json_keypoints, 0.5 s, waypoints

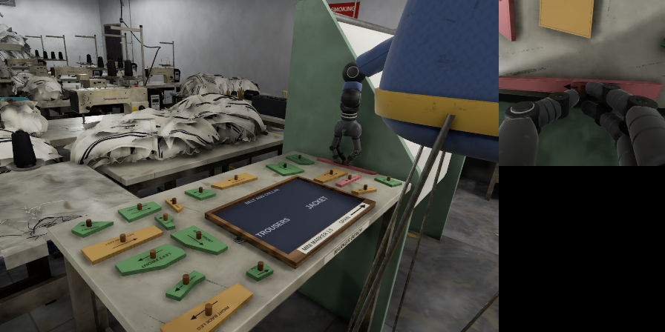R 531 -742 35, -1 -13 -99, 100 0 -1, 5, tips 0 -15 177, 15 15 178, -15 10 178. Base. Camera 47 505 427, 59 -73 -33, -76 -64 5
{"arm": {"points": [531.9, -726.5, 153.6, 518.6, -742.2, 34.7, 543.8, -742.3, 34.6], "thumb": [0.0, -15.5, 176.8], "index": [15.2, 14.6, 178.1], "middle": [-15.2, 9.8, 177.9]}, "base": [0.0, 0.0, 0.000]}

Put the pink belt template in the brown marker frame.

{"arm": {"points": [532.0, -726.8, 164.5, 521.3, -742.6, 45.6, 541.3, -742.6, 45.5], "thumb": [0.0, -10.5, 174.8], "index": [15.2, 10.5, 177.0], "middle": [-15.2, 8.1, 176.9]}}
